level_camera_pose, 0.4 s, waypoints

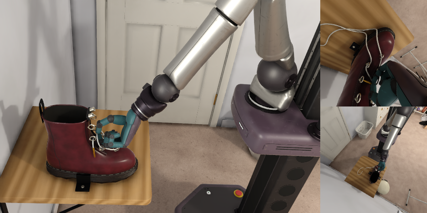R -119 593 656, -97 15 -17, 19 95 -25, 0, tips 17 38 107, 19 52 109, 7 44 67, -10 41 60, -21 40 54. Base. Camera 748, 6 59 81, 99 -11 0
R470648414403515483519595475000t500500500i500500500m500500500r500500500l500500500 B500500500

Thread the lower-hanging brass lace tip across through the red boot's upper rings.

R470649418402515486518595475000t500504498i500496498l500500499 B500501500
